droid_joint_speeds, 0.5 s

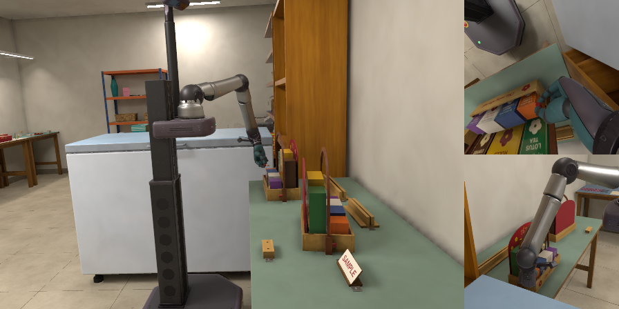R joints -51 80 15 67 129 -61 157, 395 330 121, 44 -82 -36, -12 35 -93, 0, tips 15 38 124, 16 61 126, 7 45 64, -10 42 58, -21 41 52. Torso joints 893. Base. Camera 387 -1607 523, -9 98 -17, 100 8 -5

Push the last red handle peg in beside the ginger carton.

[-0.05, 0.51, -0.06, -0.62, -0.03, -0.07, 0.06, 1.00, 0.000, 0.000, 0.000, 0.000, 0.000, 0.000, 0.000, 0.000, 0.000, 0.000, 0.000, 0.000, 0.000, 0.000, 0.000, 0.000, 0.000, 0.000, 0.000]
